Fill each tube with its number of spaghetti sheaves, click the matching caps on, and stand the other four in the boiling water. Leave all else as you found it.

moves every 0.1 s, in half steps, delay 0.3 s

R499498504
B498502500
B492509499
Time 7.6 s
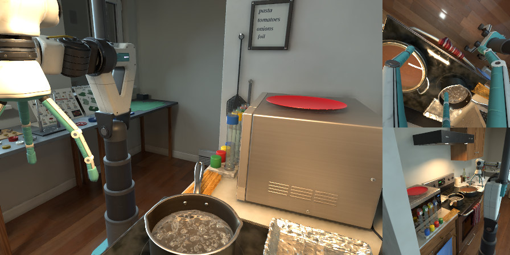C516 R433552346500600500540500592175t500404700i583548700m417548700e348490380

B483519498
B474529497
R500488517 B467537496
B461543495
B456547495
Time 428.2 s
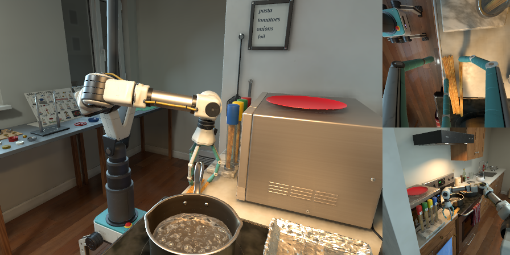C516 R509609454489599501548506412074t500457700i537522699m463522699e428526444

R499480510
R497482510
hold
hold
hold
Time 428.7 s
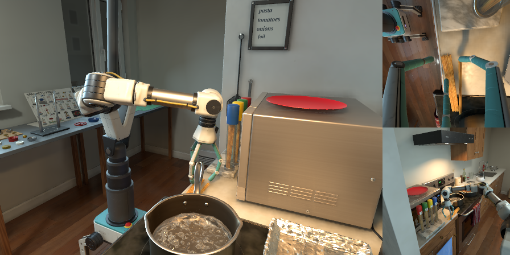C516 R509607454489599500548506412074t500457700i537522699m463522699e429525444

R499498502
hold
R504500508500496500500t500506487i494497485m506496485
R514506515501490498500t500511472i489494470m511494470
R524512522501482498500t500512472i491494473m509494473
R530516526501478496500t500511483i492495485m508495485
R531518522501478496500t500511495i492495496m508495496
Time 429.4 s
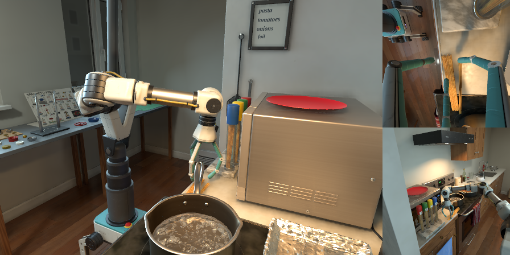C516 R510607455489599500550506413055t500465684i528517682m472517682e429525444

R531522514501482496500t500506499i495497499m505497499
R530522505499482496500t500505500i496498500m504498500
R526522496499480496500t500503498i496498498m504498498
R520518489500474494500t500502500i498499500m502499500
R512514481502468494500t500503498i496498498m504498498
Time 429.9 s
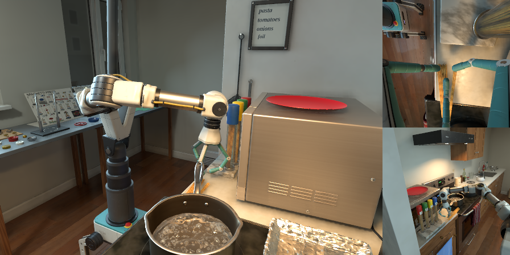C516 R516611458491600500561505421029t500479667i518510668m482510667e435528447

R506510473502464492500t500500501i500500501m500500501
R498508466502460492500e481510486
R491508462502458492500i502501501m498501501
R486508458500456492500
R486510464500464494500
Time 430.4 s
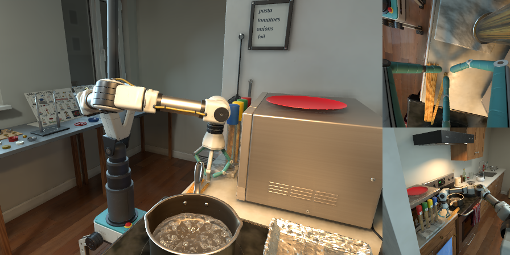C516 R520615454495600500577503437023t500482667i515509667m485509667e434531446

R490512478501478496500
R494514492501490498500
R498514499
R499510502
hold
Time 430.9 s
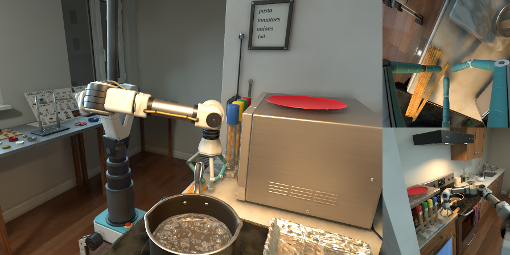C516 R518617447499600500589501455025t500481667i516509667m484509667e430533442

hold
hold
Rt500505500i496498500m504498500
hold
Rt500505500i496498500m504498500
Rt500505500i496497500m504497500
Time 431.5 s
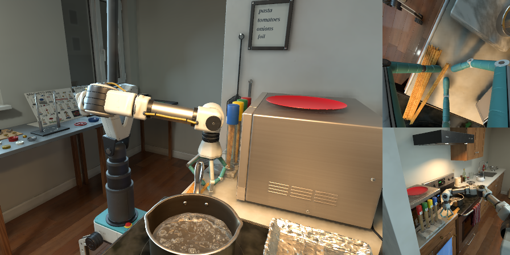C516 R518619447499600500589501455022t500483667i515509667m485509667e430533442

Rt500499500i496497500m504497500
Rt500499500i496497500m499500500
Ri496497500
Ri496497500m498501500
Rt500502499i499498498m503498499
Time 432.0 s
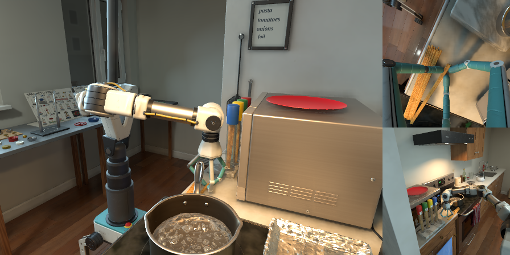C516 R518619447500600500589500455012t500486668i509506668m490506668e430533442

Rt500504497i497497496m506497497
Rt500505497m506497497
Rm503498499
Rt500504499i498496499m500498500
hold
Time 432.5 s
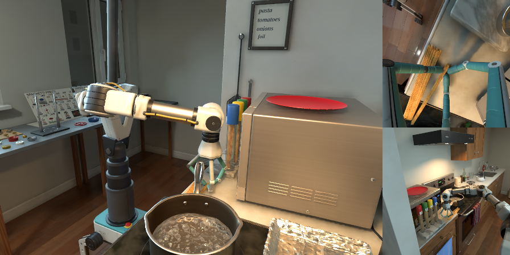C516 R518619447499600500589500455008t500487666i507505666m493506666e430533442

Rm500497500
hold
Rt500505497i497495497m501496499
Rt500510494i492492494m506493495
Rt500513492i488489491m511491493
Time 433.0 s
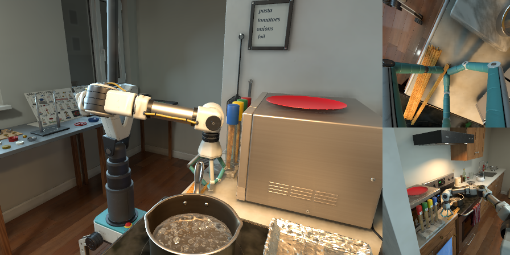C516 R518619447500600500589500455007t500487667i506505667m493506666e430533442

Ri488491491m512492492
Rt500510495m510492492
Rm511491491
hold
hold
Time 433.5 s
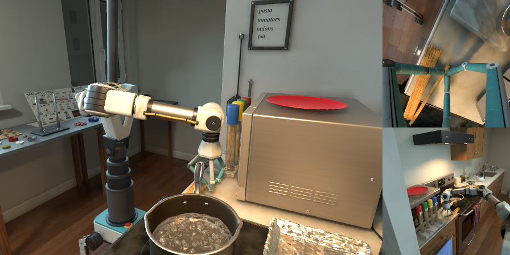C516 R518619447499600500589501455003t500491663i504505666m495506666e430533442

R499496504
R499494504
R499490504
R499484504
R501472504
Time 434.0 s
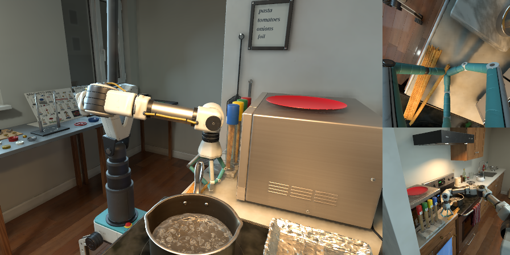C516 R518619447499600500589501455003t500491663i504505667m495506666e430533442

R502464507
R502468507
R500480506
hold
hold
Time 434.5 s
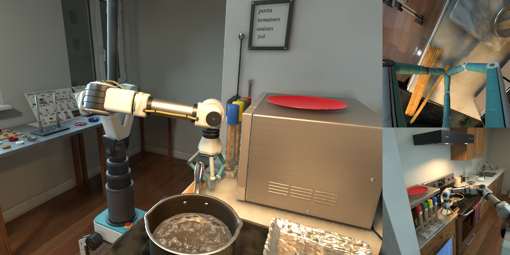C516 R518614447500600500589500455003t500491663i504505666m495506666e429531443

hold
R500478506
R500458508
R499428510499500497500
R493406508499502496500
R482394503500504494500e467456498
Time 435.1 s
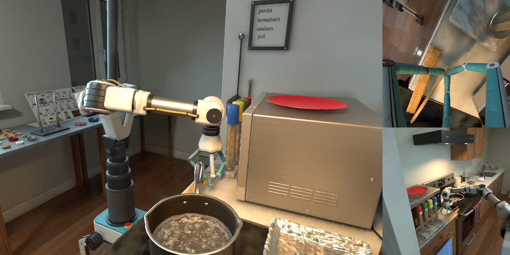C516 R518612448499600500589501455003t500491663i504505666m495506666e429530443

R470388497500506492500
R452384491501508490500
R438380491502510488500
R424372487502512486500
R414366486502512486500
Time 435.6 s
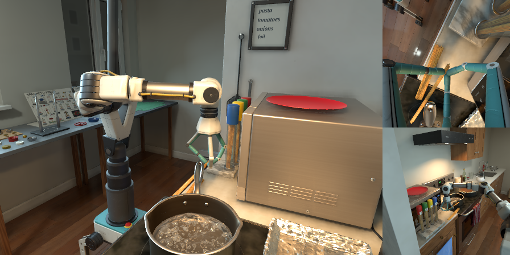C516 R516594448504600500588497453003t500491663i504505666m495506666e422522442

R406362485502512486500e394472484
R404362487502512486500e395476488
R402362484502512486500e400480492
R402362484503512484500e408486494
R402362480502512486500e415488498
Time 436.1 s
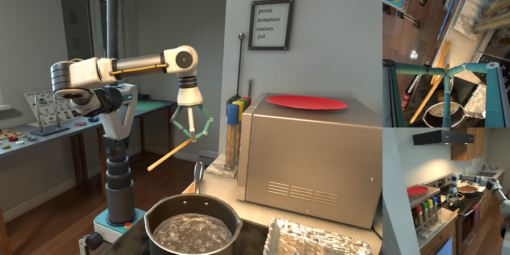C516 R501567444514599501584489446003t500491663i504505667m495506666e401515438

R402362478502512486500e422492501
R403362474502514486500e431488506
R406364471502514486500e443486507
R414366461500514485500e453482510
R426372450500512485500e467480513
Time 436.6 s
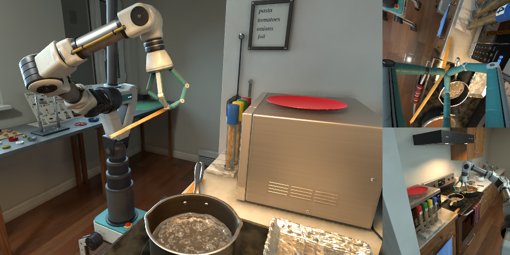C516 R482540440525597501577480439003t500491663i504505667m495506666e384512438

R455394429501512484500e486478512
R489426415501512484500
R535476408501514484500
R572520409500514485500
R598560420500514485500
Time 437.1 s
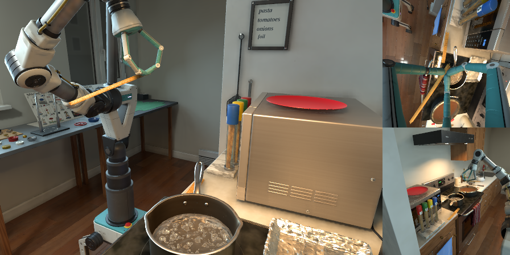C516 R468514429536593500568473432003t500491663i504505667m495506666e378507440

R610582430501514484500
R613596441501514484500
R612600449502514482500e527546479
R612604455499512483500e529546482
R612608457500512481500e531546482
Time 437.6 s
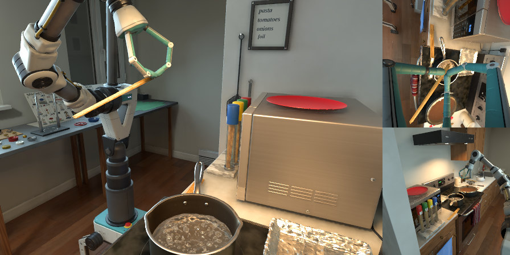C516 R484521411546589498559468425003t500491663i504505667m495506666e386512438

R611612461501512484500
R611612461502514482500
R609612465502514482500
R607614466502514482500
R600612468501512484500
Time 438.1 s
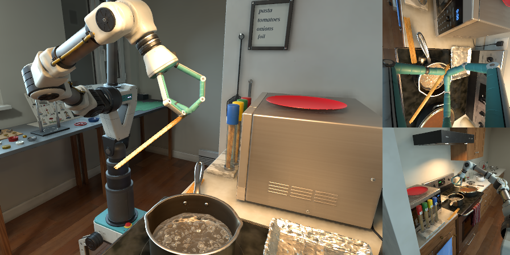C516 R508543401555583494548463420003t500491663i504505667m495506666e393521435

R593608470501510484500
R580600473500510485500
R562592475500510487500e536544499
R540580479499508489500e525538495
R520566483e509538497
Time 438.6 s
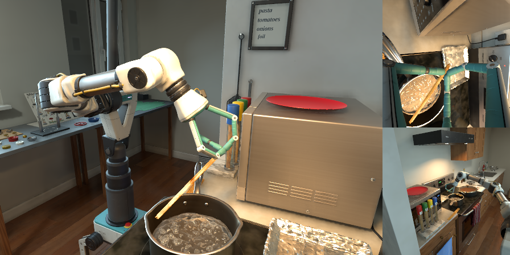C516 R530566393563577491536460416003t500491663i504505667m495506666e404531433

R505546489e503532497
R495532494
R494514498
hold
hold
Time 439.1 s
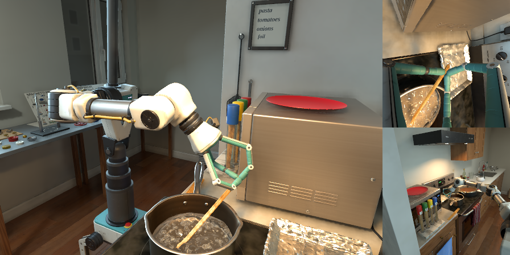C516 R538581389567573488531458415003t500491663i504505667m495506666e406537432

hold
hold
hold
hold
Rt500509497i489491491m510491492
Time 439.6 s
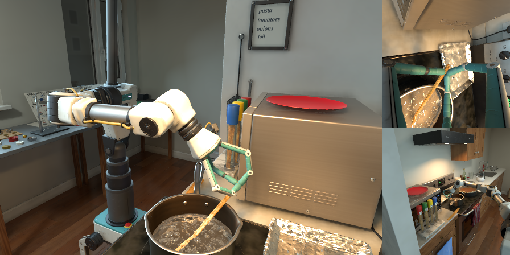C516 R537583388567573488531458415003t500491663i504505667m495506666e406537432

R497494503t500502508i497495504m503495505
R492490504t500483527i510503518m485506523
R487482507t500472531i527512527m470515530
R479468508t500471523i532517524
R469454513t500484509i521512512m484509509
R453440523499498502500
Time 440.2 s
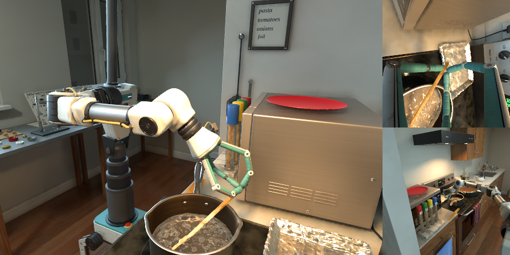C516 R536582388567573488531458415035t500472690i516510687m478513691e405537432

R440432538498496506500
R425438565497488516500
R420450590496480526500
R419470617495472536500e471464506
R425486632493468542500
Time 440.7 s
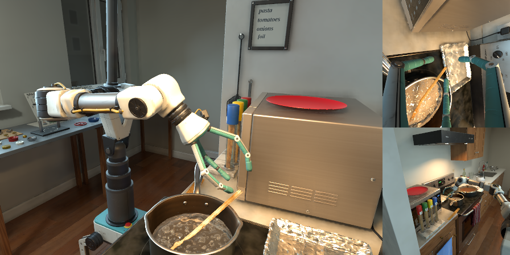C516 R527572393565575488533458416074t500457699i537522699m463522700e396533431

R430502644492466546500
R437510648492466546500
R444520652492466546500
R450526652492466546500e539466514
R457536652491466548500e551464518
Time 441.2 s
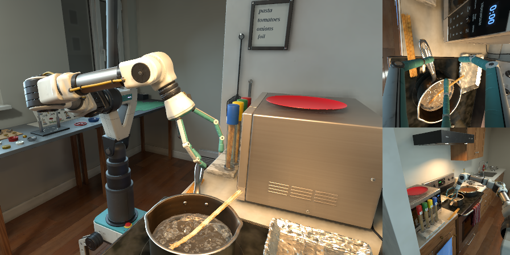C516 R510570419545589496560466428074t500457699i537522699m463522700e392526433

R463542652491466548500e567468521
R478554646492466546500e585476524
R494568634494466546500e602484530
R520584596493468542500e617498534
R542596555495474536500e624510539
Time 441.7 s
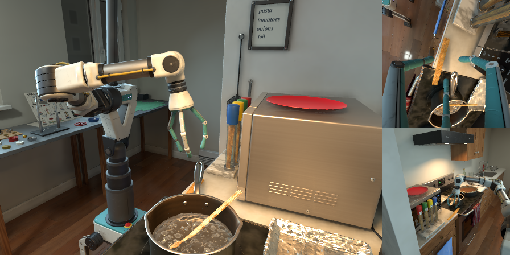C516 R500578449515599496583485447074t500457699i537522699m463522700e402519437

R556594507496482526500e604528530
R556586474498488514500e578536520
R545568462498494506500
R530550465
R516528482
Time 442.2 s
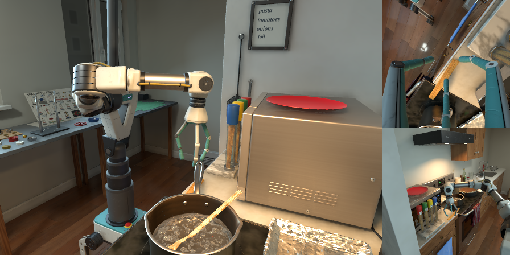C516 R506597460492599493592505462074t500457699i537522699m463522700e425520444

R506512494
hold
hold
hold
R494500506500512500500
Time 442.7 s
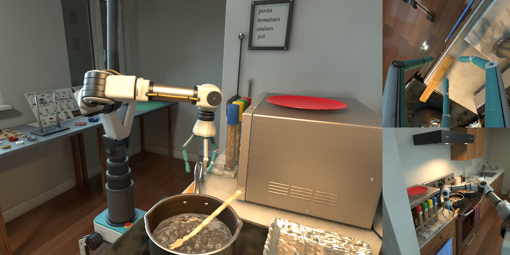C516 R510604455491599493593505463074t500457699i537522699m463522700e428524444

R491502510500524500500
R488506513500532500500
R487506515500536500500
R487506515500536500500
R484506516500536500500
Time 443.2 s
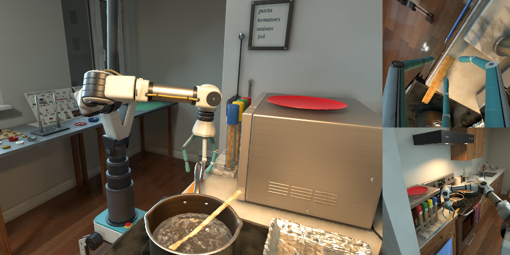C516 R509604456491599494589505454074t500457699i537522699m463522700e428524444

R485506514500536500500
R485506514500536500500
R487506515500538500500
R487508515500536500500
R490512512500526500500
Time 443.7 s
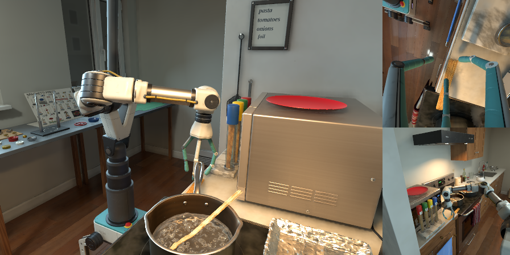C516 R506606458490599496574505433074t500457699i537522699m463522700e426524443

R494516506e499506497
R494512498e501506498
R494506492e497504497
R494500486e491502495
R495498482e495504496
